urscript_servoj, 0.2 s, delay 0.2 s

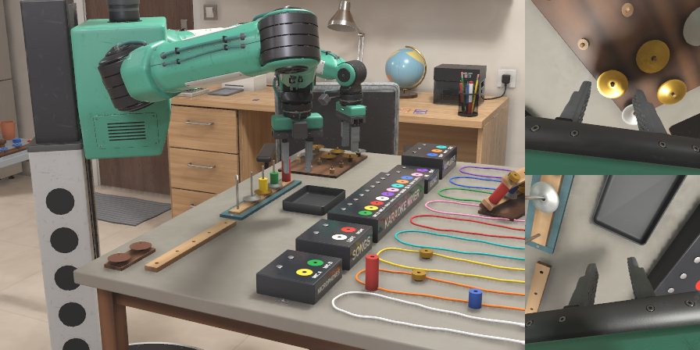R joints 108 43 -115 129 -87 72 -9, 420 -154 120, 0 0 -100, 100 1 0, 40. L joints 90 42 -103 86 91 -78 54, 647 281 59, 0 0 -100, -19 98 0, 56. Torso joints 584. Base. Camera 156 -1776 569, 11 96 -27, 99 -12 -2
servoj([1.8872, 0.7584, -2.0043, 2.2516, -1.5111, 1.2557, -0.1513]) # right
rq_move(163) # right
servoj([1.5749, 0.7394, -1.7924, 1.5007, 1.5886, -1.3653, 0.9454]) # left
rq_move(126) # left
set_torso([0.584])
set_base([0.000, 0.000, 0.0000])

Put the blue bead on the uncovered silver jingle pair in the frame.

servoj([1.8990, 0.9769, -2.0659, 2.1548, -1.5279, 1.2872, -0.4575]) # right
servoj([1.5731, 0.7394, -1.7929, 1.4993, 1.5880, -1.3637, 0.9442]) # left
set_torso([0.585])
set_base([0.000, 0.000, -0.0001])
